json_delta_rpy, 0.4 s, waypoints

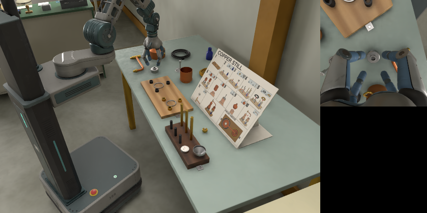R 565 -37 795, 0 0 -100, 17 99 0, 68, tips 0 -43 158, 44 0 158, 0 44 158, -44 0 158. Base. Camera -407 -1116 1534, 54 59 -60, 71 -70 -4

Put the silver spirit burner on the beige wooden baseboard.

{"arm": {"position": {"x": -1.0, "y": -0.7, "z": -24.5}, "rotation": {"roll": -0.4, "pitch": -0.3, "yaw": 0.0}, "grip": 0.39, "thumb": {"thumb_x": 0.0, "thumb_y": 1.7, "thumb_z": -0.1}, "index": {"index_x": -2.5, "index_y": 0.0, "index_z": -0.1}, "middle": {"middle_x": 0.0, "middle_y": -2.4, "middle_z": -0.1}, "ring": {"ring_x": 2.4, "ring_y": 0.0, "ring_z": -0.1}}}
